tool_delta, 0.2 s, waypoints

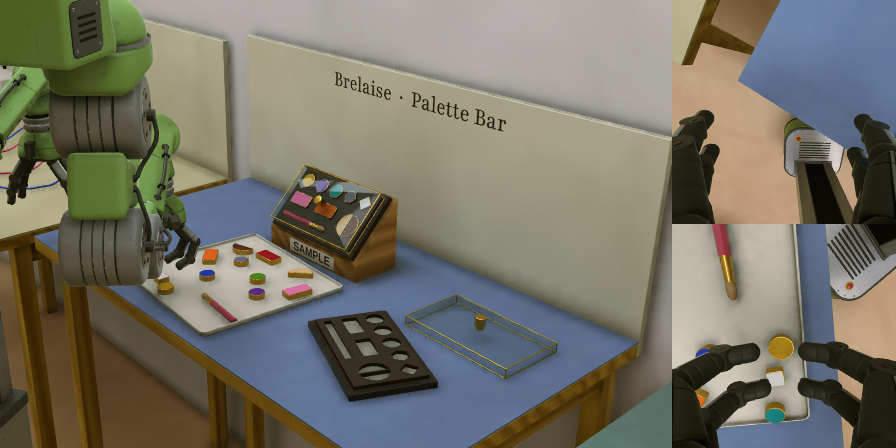R -315 723 1510, 0 100 -1, -85 0 -53, 31, tips 18 -27 131, 18 20 131, -18 20 131, -18 -20 131. L -580 665 1715, 0 100 0, 96 0 -27, 126, tips 18 74 147, 18 -74 147, -18 -74 147, -18 74 147. Base. Camera 772, 0 38 92, 100 -1 0

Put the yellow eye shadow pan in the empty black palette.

R500500500500500500493t500507500i500498500m500498500r500502500 L500500500 B500500500
